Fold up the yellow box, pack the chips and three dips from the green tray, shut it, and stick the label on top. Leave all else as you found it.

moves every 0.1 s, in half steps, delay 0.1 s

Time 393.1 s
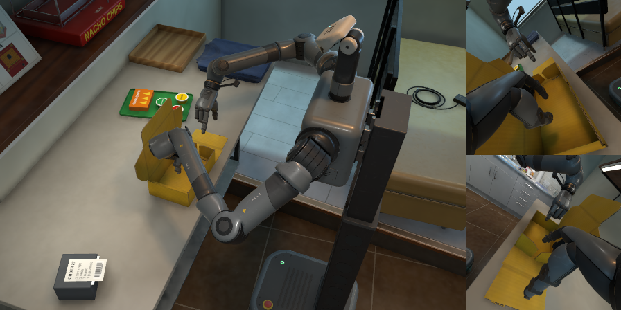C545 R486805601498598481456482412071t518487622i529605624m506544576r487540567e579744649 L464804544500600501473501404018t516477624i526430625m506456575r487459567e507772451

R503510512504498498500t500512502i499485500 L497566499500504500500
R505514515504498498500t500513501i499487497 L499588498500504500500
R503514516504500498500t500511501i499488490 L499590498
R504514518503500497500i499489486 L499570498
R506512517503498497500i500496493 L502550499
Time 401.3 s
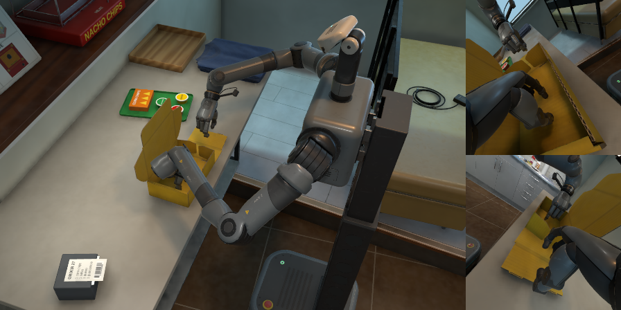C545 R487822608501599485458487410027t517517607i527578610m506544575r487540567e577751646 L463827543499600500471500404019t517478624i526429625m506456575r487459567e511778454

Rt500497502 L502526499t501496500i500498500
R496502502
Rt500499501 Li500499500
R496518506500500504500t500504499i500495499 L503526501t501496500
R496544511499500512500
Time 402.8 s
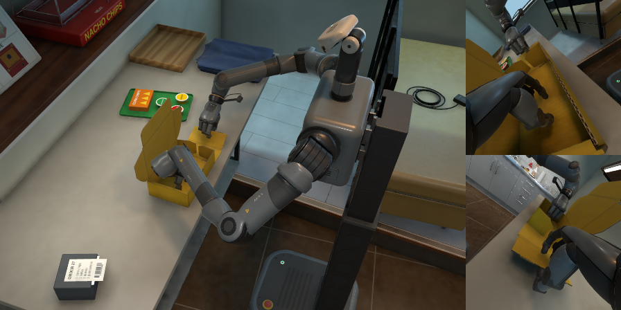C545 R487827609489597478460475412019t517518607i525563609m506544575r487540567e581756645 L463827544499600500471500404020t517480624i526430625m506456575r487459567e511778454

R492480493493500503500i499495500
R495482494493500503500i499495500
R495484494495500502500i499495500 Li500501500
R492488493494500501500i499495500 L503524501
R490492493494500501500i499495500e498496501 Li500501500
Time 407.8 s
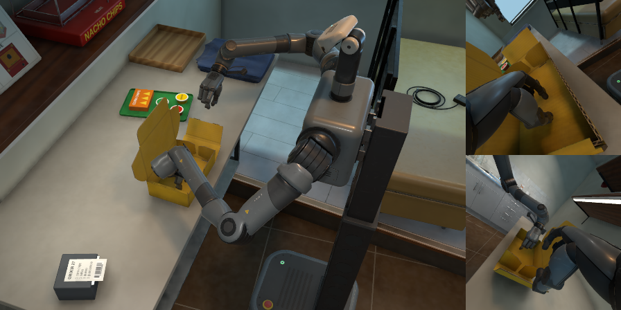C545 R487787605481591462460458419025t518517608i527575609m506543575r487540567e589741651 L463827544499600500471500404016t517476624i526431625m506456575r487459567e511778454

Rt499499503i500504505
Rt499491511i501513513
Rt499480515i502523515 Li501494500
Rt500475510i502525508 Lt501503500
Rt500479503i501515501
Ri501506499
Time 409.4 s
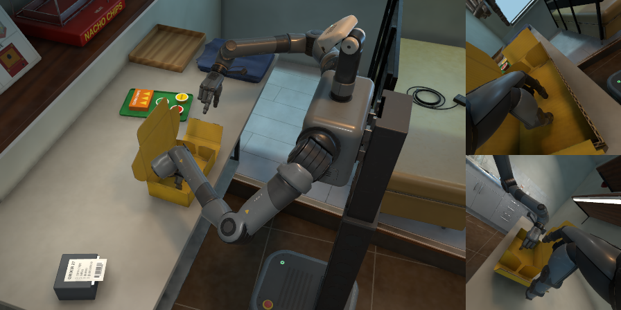C545 R487787605481591462460458419069t516488622i529605624m506543575r487540567e589741651 L463827544499600500471500404018t517478623i526430625m506456575r487459567e511778454

R504522523496500502500t500515501i499485501
R504524524494500501500t500512500i499487500
R504522523494500501500t500512500i499488500
R504522523495500502500t500511500i499489500
R504522523t500509500i499488500
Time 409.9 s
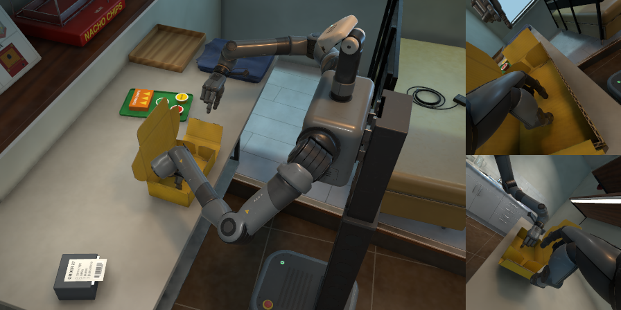C545 R489791610479589458460454421038t517511624i527586625m506543575r487540567e591744651 L463827544499600501471500404018t517478623i526430625m506456575r487459567e511778454

R506522524496500502500t500508500i499488500
R504520524495500502500t500503499i499495499
R504522523495500502500t500496500i500499500 Li500497500
R505524520496500502500t500499500i500498500
R504524518496500500500t500505499i499494499 Lt500503501
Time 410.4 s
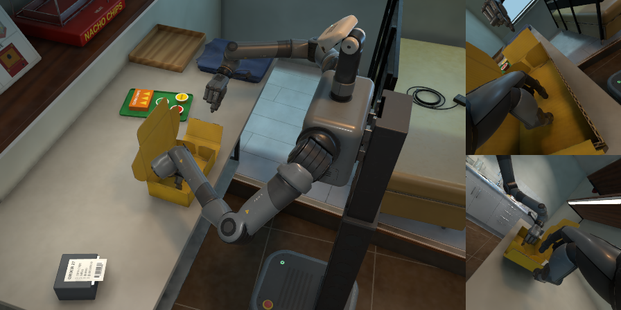C545 R491796616477586455462449423022t517520623i526573625m506543575r487540567e593748650 L463827544499600501471500404018t517478623i526430625m506456575r487459567e511778454

R500526511496500500500t502522495i499479494m500500497r500500497 Li500498500
R495530504t500502500i500499500m500501500r500501500e494510496
R495534498i501506502r500500501
R493532499500500500500t499491502i501511503m500500502
R495534498
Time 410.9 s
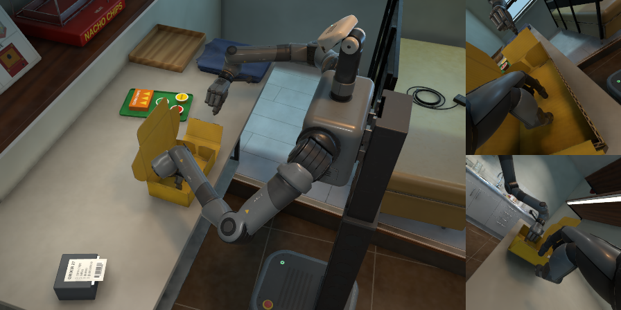C545 R492803618476585452462447424013t517526623i525566624m506544574r487541566e592751649 L463827544499600500471500404018t517477624i526429625m506456575r487459567e511778454

R495534498
R495534498 Li500499501
R494532496
R494532496498500501500
R494532496
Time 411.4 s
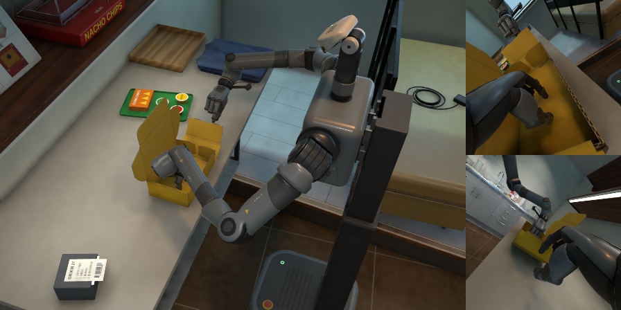C545 R492811617476584452462446425018t517522623i526571625m506544575r487540567e591756647 L463827544499600500471500404018t517478624i526430625m506456575r487459567e511778454

R490524487498500501500
R484508470496500502500e489508496
R479494459495500502500e492502497
R476484452495500502500e493500499
R476480447495500502500
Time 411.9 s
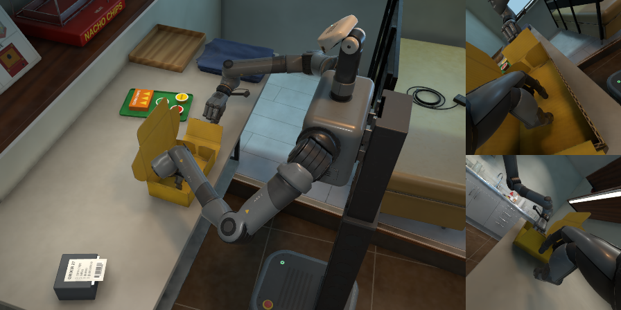C545 R489815611474582449463443426018t517522623i526571625m506544575r487540567e588759645 L463827544499600500471500404018t517478624i526430625m506456575r487459567e511778454

R474478448493500503500
R474478448493500503500
R473480446495500502500 Li500498500
R473486444
R473490444498500501500e482502495
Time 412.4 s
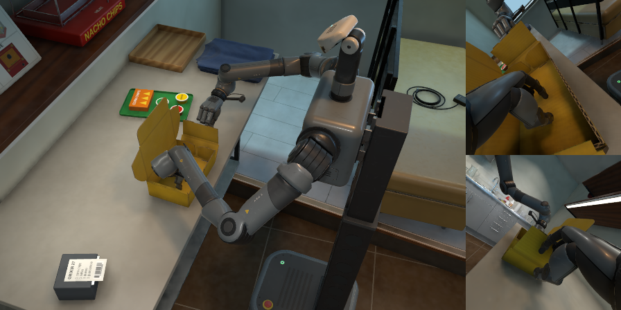C545 R484808597472579445465438430018t517522623i526570625m506544575r487540567e586761644 L463827544499600500471500404018t517478624i526430625m506456575r487459567e511778454

R473500444e479504492
R473510444e475508489
R480520450505500496500
R489530461510502493500
R494528472523500487500
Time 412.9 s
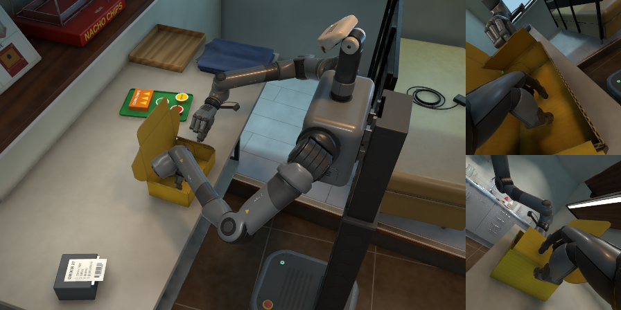C545 R478809582473579445465439429018t517522623i526570625m506544575r487540567e580762642 L463827544499600500471500404018t517478624i526430625m506456575r487459567e511778454

R494522481537500481500i500501501
R489516485547500477500
R490516487550500475500
R489518490550500475500e437424498
R490520492548502476500 Li500499500
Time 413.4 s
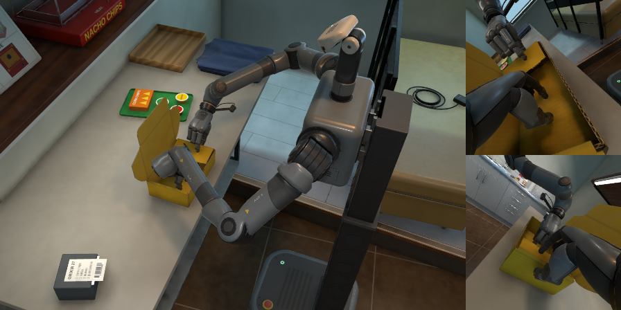C545 R478813578485594469458466416018t517522623i526571625m506544575r487540567e569749644 L463827544499600500471500404018t517478624i526430625m506456575r487459567e511778455

R491520491548502476500 Lt501503501
R492522493549500473500
R490522493549500473500
R492524493548500476500
R493518494535500484500
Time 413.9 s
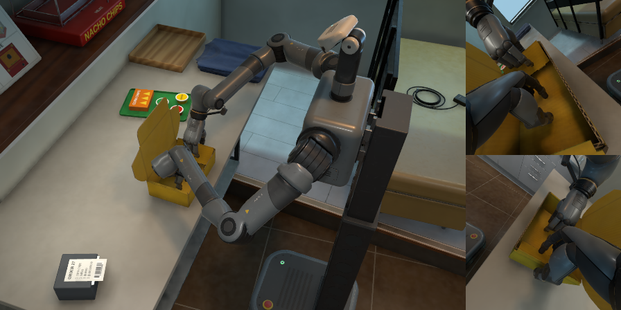C545 R477818577508599514456516412018t517522623i526570625m506544575r487540567e551738636 L463827544499600500471499404018t517477624i526429625m506456575r487459567e511778454

hold
R497504503504502498500i500500499 Li500501501
R497502503
Lt500504501
Ri500498500
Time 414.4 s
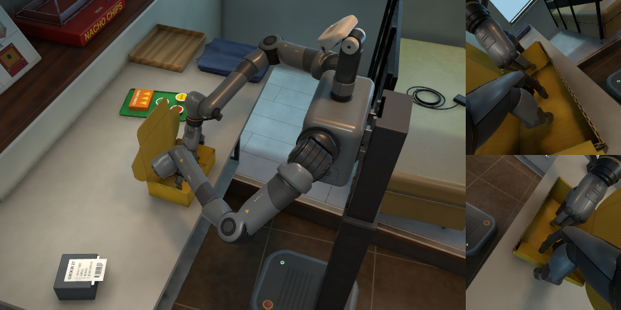C545 R477820577517593534458538417019t517522623i526571625m506544575r487540567e545737631 L463827544499600500471500404018t517477624i526430625m506456575r487459567e511778454

hold
Lt500503500
Rt500504500i500501500 Li500500499
R493504499
R492502497500498500500
R491502495t500503499i499494499m500500499r500500499
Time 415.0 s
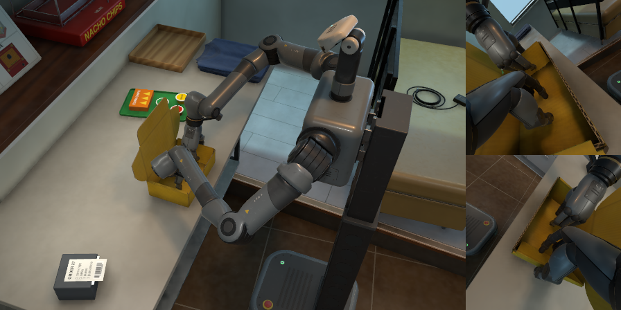C545 R477820577517593534458537417018t517524623i526572625m506544575r487540567e545737631 L463827544499600500471500404018t517478624i526430625m506456575r487459567e511778454

R489502496t500506499i499491499m500500498r500500498
Rt500508498i499491498m500500497r500500497
R490500498t501511498m500500497 Li500499501
Rt501513497i500494498m500500497r500501498 Lt501502501
Rt500514497i499494499r500501498 L499524494
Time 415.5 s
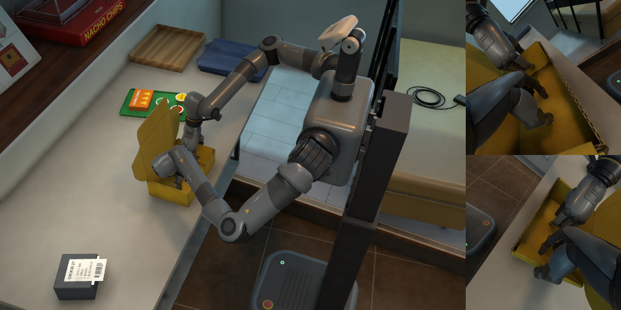C545 R477820577516593534458537417014t517524623i525566624m506544572r487540564e545737630 L463827544499600500471500404019t517478623i526430625m506456575r487459567e511778455

R492500497498498501500t500514497i500494499
Rt500515497i500494499m500500499
Rt500515496i500493498m500500499r500500499 Lt501501500
R493502494499500498500t500516496i500492498 Li500498500
Rt500516495m500500499r500500499
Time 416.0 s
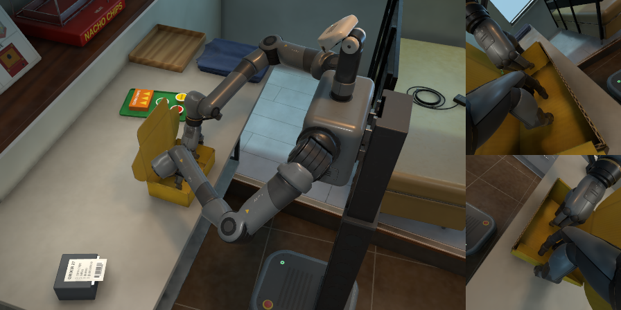C545 R476820577515593533459536417011t518526623i525564624m506544570r487541562e545737631 L463827544499600500471500404019t517478624i526431625m506456575r487459567e511778455

Rt500517495i499491497m500500499r500500499
Rt500518495i499491497
R493500494498500501500t500519494i499490496m500500499r500500499
Rt500520494i499489496 Lt500500501
R493502494t501521493m500500499
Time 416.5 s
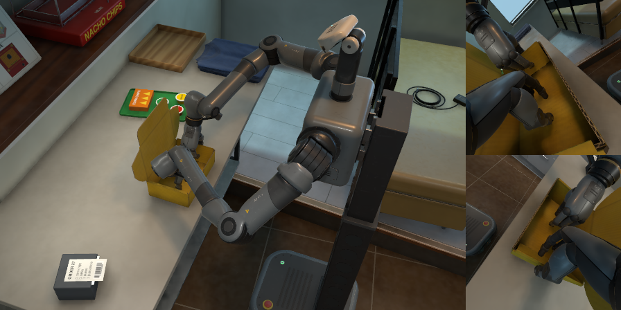C545 R477820577516593533458536417009t517527623i525562623m506544569r487541561e545737631 L463827544499600500471500404019t517478623i526430625m506456575r487459567e511778454

Rt501522493i499489496r500500499
Ri499488496m500500499 Lt501500501
Rt502523492i499487495
Rt502524492i499487495m500500499
Rt502525491i499486494r500501499
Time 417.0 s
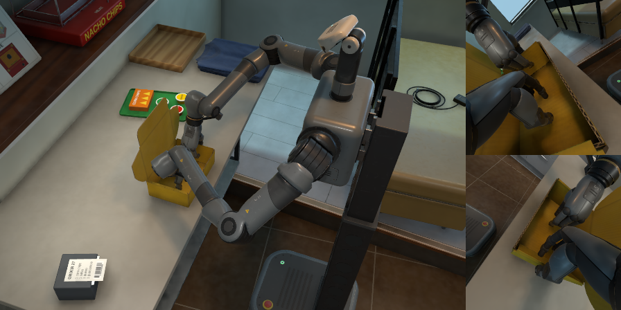C545 R477820578515594532458535416008t516528622i525561623m506544568r487541560e546737631 L463827544499600500471500404018t517478624i526430625m506456575r487459567e511778454

Rt502526491i499485494
Rt503526490m500501499 Li500499501
Rt503527489i499484493
Rt503528489i499483493r500500499
Rt503528489i498482492m500500499
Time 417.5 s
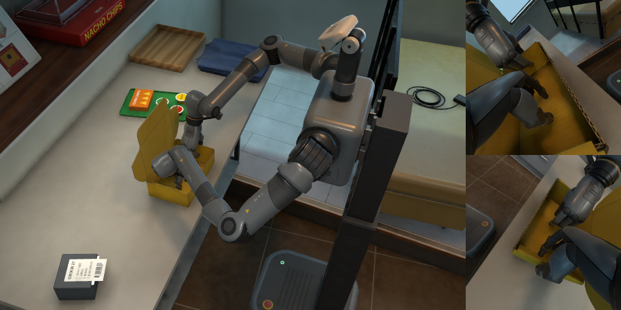C545 R477820578515594532458535416006t516529622i525560623m506544566r487542559e546737631 L463827544499600500471499404018t517478624i526430625m506456575r487459567e511778454

hold
Rt504529488i499481491m500500499 Lt501499500
R493500494497498499500t504530487i498480491 Li500497500
R494500496493498503500t504531486i498479490m500500499r500500499
R494498496487500506500t504531486
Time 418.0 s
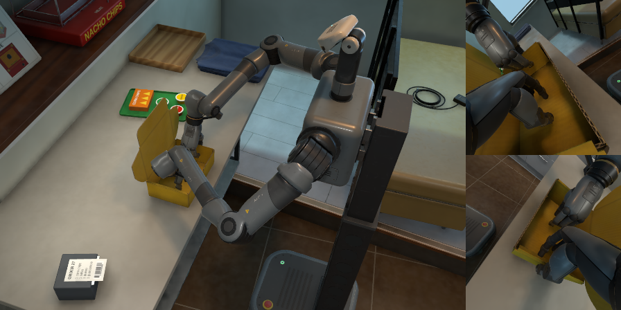C545 R477820578515594530458534416005t516531622i525560623m506545565r487542558e546737632 L463827544499600500471500404019t517478624i526430625m506456575r487459567e511778454

R495498498487500506500t504532486i498478489m500500499 Lt501499500
R495498498485498507500t505532486i498477489r500501499
R496496500482498508500i498477488
R496496500476498511500m500500499e530506522
R496498500473498512500 Lt501499500
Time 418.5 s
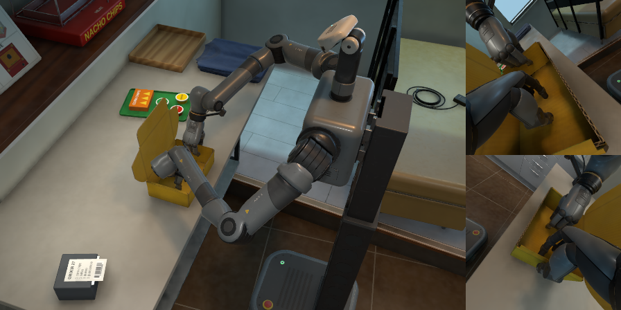C545 R477819578508598516456518412002t515533621i525559622m506545564r486543557e552739636 L463827544499600500471500404018t517478624i526429625m506456575r487459567e511778454

R496498502472500515500
R496498502472500515500
R496498500478498510500
R495498498489498505500
L503524497
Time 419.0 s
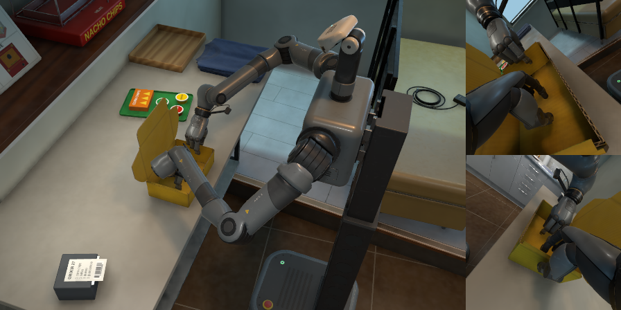C545 R477819579497600495456494411000t515536621i525560623m506545563r486543556e561743642 L463827544499600500471500404019t517478623i526430625m506456575r487459567e511778454

hold
hold
R495498498491498504500
R495500504480498509500
R495502509473498512500 Lt501498500
R496502511473498512500t505526487i498475487
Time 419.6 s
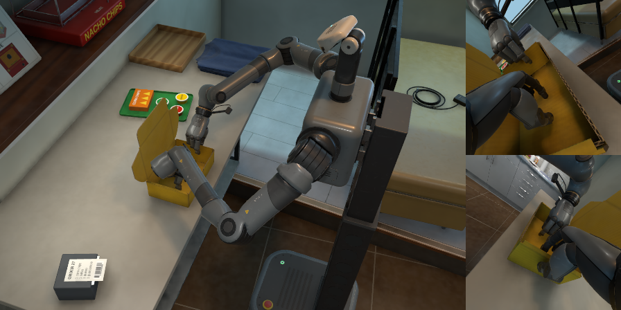C545 R477819579494599488456487411000t515536620i525560623m506545563r486543556e564745643 L463827544499600500471500404019t517478623i526429625m506456575r487459567e511778454

R495504509475498513500 Li500499500
R495506509477498513500t505524489
R495508509478500510500
R495512509480500509500t504523489i498473485e514530492 Lt501499501i500500501
R494514507e506518493
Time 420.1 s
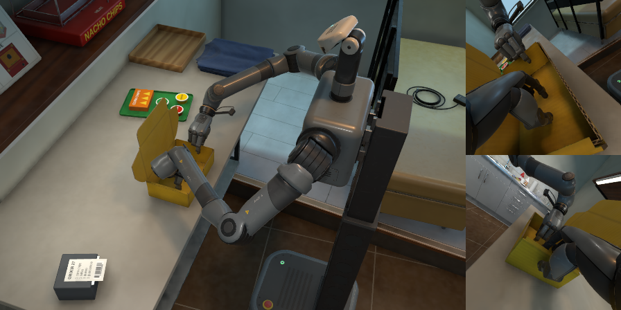C545 R477819580484593467460463416000t516538620i525561624m506546564r486543556e571755642 L463827544499600500471500404018t516477623i526429625m506456575r487459567e511778454

R494518505499500498500 Li500501501
R494522505506500495500
R494526505508500494500
R494530505509500491500 Lt503499500
R494536505511500491500
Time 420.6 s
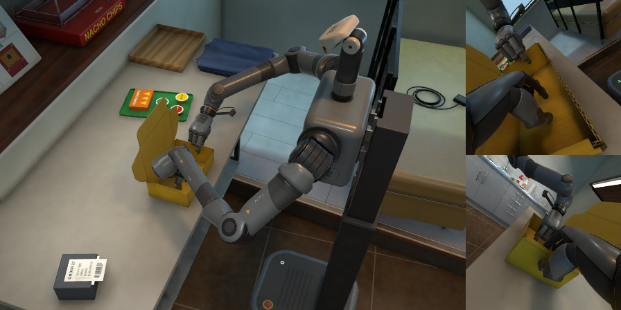C545 R477819580482592466461462416000t516539619i525561624m506546563r486543556e571755642 L463827544499600501471500404018t516477624i526430626m506456575r487459567e511778454

R494536505509500491500 Li500500499
Lt504499500
hold
hold
R494540507 Lt505500500
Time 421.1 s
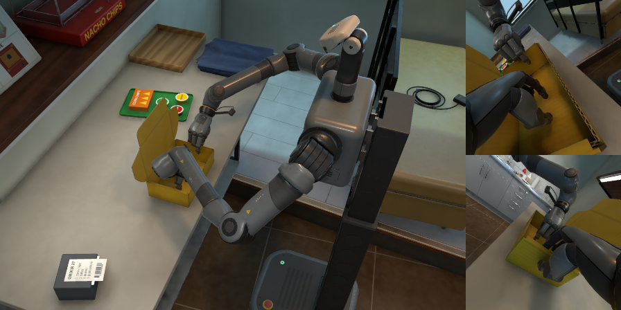C545 R477819580484595473460469414000t516539619i525560623m506546562r486543556e569752643 L464827544498600500471500404018t515477623i526430625m506456575r487459567e511778455

R494544507
R495546509 Lt506500500
R495550509
Lt505499501
hold
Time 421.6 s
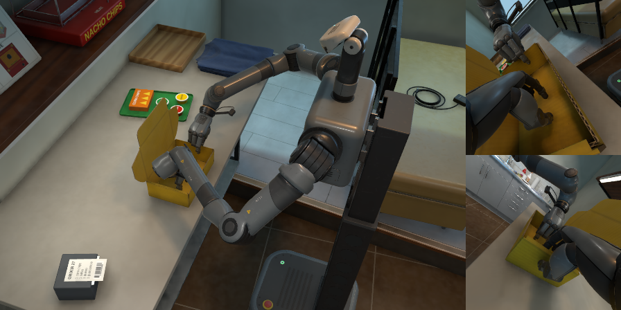C545 R477819580484595473460468414000t516539619i525560623m506547562r486543556e569752642 L464827544498600501471500404018t517478623i526430624m506456575r487459567e511778455

hold
Li500500501
Lt503500501
hold
R497548508t503515494i498482490 Li500499500
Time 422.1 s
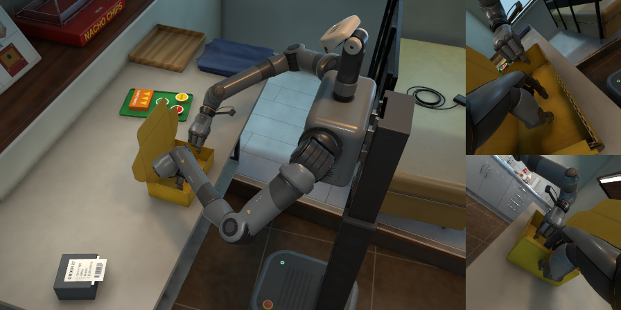C545 R477820580483595473460468414000t516540619i525558622m506547563r486543556e569752642 L464827543498600500471500404017t518477624i526430625m506456575r487459567e511778455

Rt503510497i499487494m500498500 Lt502501500
R500546509t502506499i499491496
R502546510t502504500i500493497 Lt501501500i500499500
R505546511t502502500i500494497
R506546513t502501500i500495498
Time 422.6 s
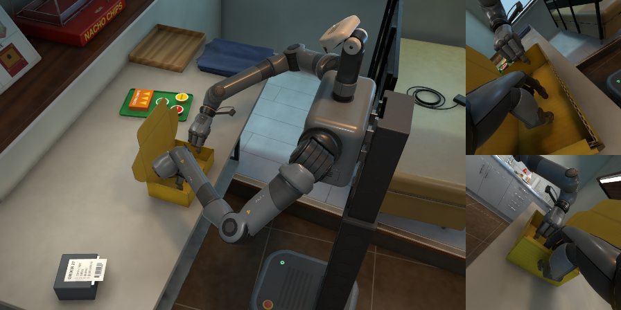C545 R477820580483595473460468414000t517539619i525559623m506547564r486543556e570752643 L464827543499600500471500404017t518477623i526430625m506456575r487459567e511778454

R508546512t501506499i499490497 Lt500502501
R508546512t501506500i499491498
R508544514t501505500 L496524502
R508544514i499492497m500498500 Lt499503501
R508546514
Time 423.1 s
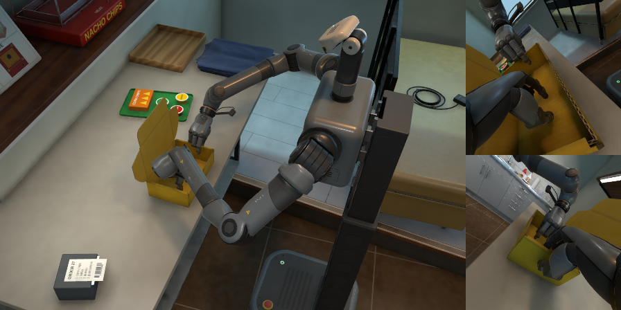C545 R477820580484595473460468414000t517539621i525560624m506548565r486543556e570753643 L464827543499600500471500404017t518476624i526429625m506456575r487459567e511778454

Rt501506499i499489496 Lt499504500
Rt501505499m500498500
hold
Ri499489496 L496524500t498504501
R507546510t501503499
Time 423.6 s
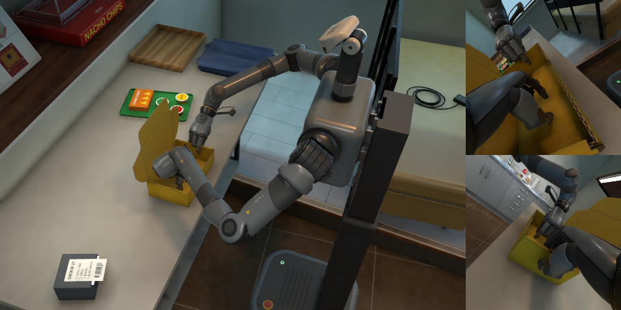C545 R478820581483595472460468414000t517541621i525561624m506549566r486543556e570753643 L464827543499600500471500404018t518477623i526430625m506456575r487459567e511778454

R504546509i499490497
R503548507
R501548506t501502500 Lt497503501
R498548505i499491497
R497548503 Lt498503501
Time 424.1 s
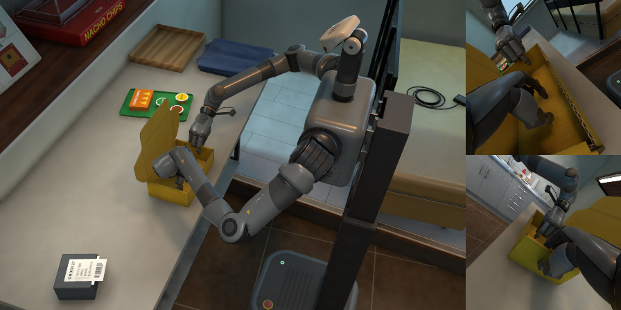C545 R477820581483595472460468414000t517540621i525561624m506549565r486543556e570753643 L464827544499600500471500404018t517478624i526430625m506456575r487459567e511778455

R495548504
L491526500
Rm500498500 L490526498
hold
Lt499502500
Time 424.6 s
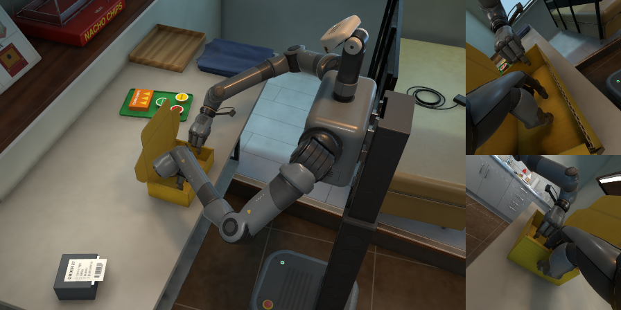C545 R477820580483595472460468414000t517538622i525559624m506548565r486543556e570753642 L465827544499600500471500404019t516478624i526430625m506456575r487459567e511778455

R496542506t501502499i500497499m500499500 L490518498t499507500i500495500
R497532503t500501500i500501500m500500501 L488506499t499508500i500494500
R497520503t500499500 L488492499501498497500t499509500
R497508503499500494500t500499500i500502500 L488478499t499508500
R497496503t500498500i500502500e495488502 L493470499t501500500i500501500
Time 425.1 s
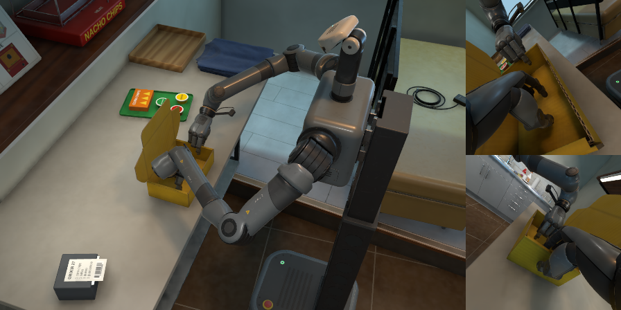C545 R477820580485595472460469414001t517537622i525561624m506549564r486543556e570753643 L464826543500600500472500404027t516483624i526424625m506456575r487459567e511778454

R501486502t500496500i500503500 L496468500500498500500t502497500i500502500
R502482499t500488501i501509500m500498504r500498504 L498476501
R504490498t500482502i501515501m500499504r500497506 L500488500t501497500
Rt500479502i501518501m500497506r500498507
Rt500479501i502519501m500499504r500500506 Lt500499500
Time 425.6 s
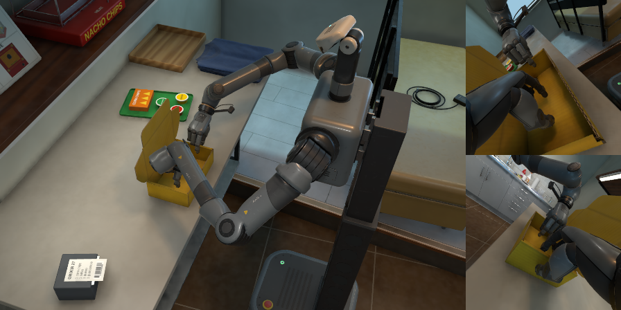C545 R477818580486595472459469414011t516529623i525567624m506547567r487542558e570750644 L463820543500600500473500404026t517483624i526426625m506456575r487459567e510776452

R498502501t500483500i501514500m500498504r500500504
Rm500499503
hold
R504500500r500500501
hold
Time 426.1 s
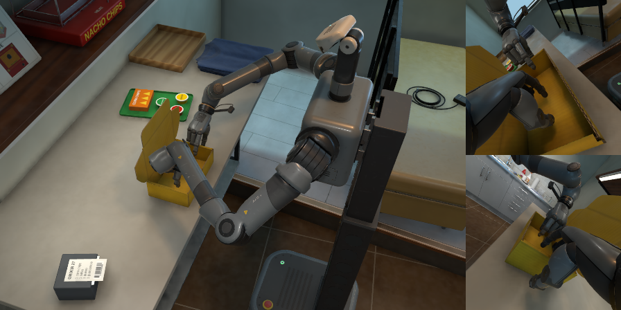C545 R477818581487595472459469414047t516503624i527590625m506544574r487540566e570750644 L462820543500600500473500404024t517482624i526426625m506456575r487459567e510776452

Rm500500501
hold
hold
R502460505 L499460494
R507424515502502499500 L495418485502498499500
R513424544505508498500 L492408468502492499500
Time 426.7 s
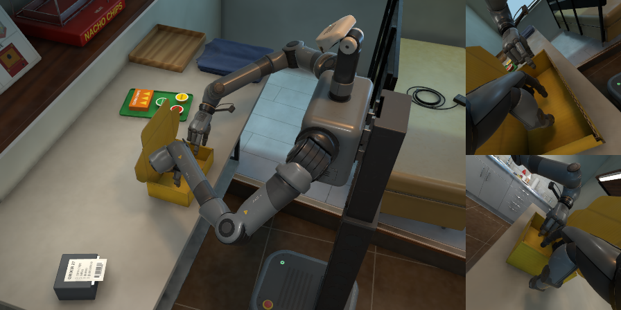C545 R478817581487595472459469414048t516502624i527590625m506544575r487540567e571749645 L463820543500600500473500404024t517482624i526426625m506456575r487459567e510775452

R521452576506512495500e542452525 L491426451504482500500
R525472603509516491500e547456522 L486448425507468501500
R524484616511518491500e543458518 L482468403509454500500
R513490621513520490500 L481480390509448500500
R498492622513520490500 L481480386510446502500
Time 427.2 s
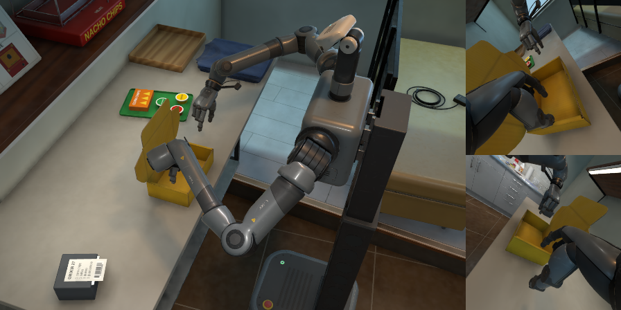C545 R483802603489597481447478418048t516502624i528590625m506544575r487540567e582736651 L459799527499600505496505400024t517482624i526426625m506456575r487459567e515771437

R480496621513520490500 L482480387510446502500
R468502620513520490500 L481482390509446500500
R462512616511518491500e461500491 L481484390509446500500
R463528607511518491500e457508487 L483484396510450502500
R468546594512516492500 L490490434505470502500
